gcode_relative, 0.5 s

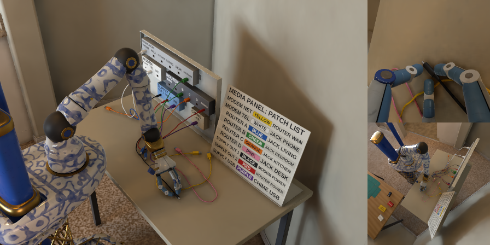R 320 -312 799, -19 -68 -71, 21 68 -71, 21, tips 0 -19 146, 16 9 146, -15 9 147. Base. Camera -569 -1078 2030, 62 50 -60, 63 -78 0

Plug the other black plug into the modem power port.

G91 G1 X-0.1 Y-0.2 Z2.9 A0.0 B0.0 C0.0 S36.4
